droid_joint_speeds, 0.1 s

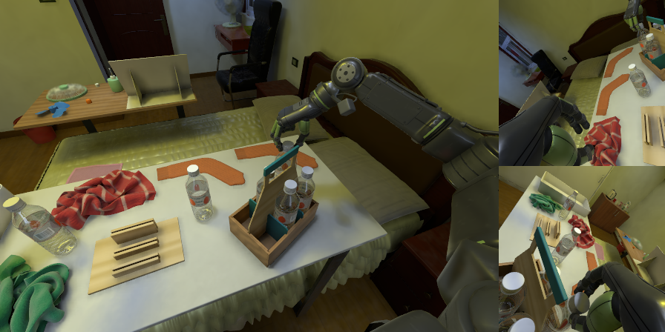R joints 77 62 -63 87 109 -75 -41, 511 -290 1071, 1 4 -100, 45 89 4, 24, tips 14 25 124, 24 64 125, 6 63 125, -10 43 56, -22 42 51. L joints 101 55 -69 64 111 -84 -37, 563 341 1219, 9 -9 -99, -62 78 -13, 23, tips 15 -28 124, 24 -65 126, 6 -66 126, -10 -41 66, -22 -39 59. Torso joints 459. Base. Camera 102 -28 1434, 69 -25 -68, -34 -94 0

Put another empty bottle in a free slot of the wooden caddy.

[-0.26, 0.03, -0.03, 0.02, -0.04, 0.23, -0.14, 0.90, 0.000, 0.000, 0.000, 0.000, 0.000, 0.000, 0.000, 0.000, 0.000, 0.000, 0.000, 0.000, 0.000, 0.000, 0.000, 0.00, 0.00, 0.00, 0.00, 0.00, 0.00, 0.00, 0.76, 0.000, 0.000, 0.000, 0.000, 0.000, 0.000, 0.000, 0.000, 0.000, 0.000, 0.000, 0.000, 0.000, 0.000, 0.000, 0.000, 0.000, 0.000, 0.00]
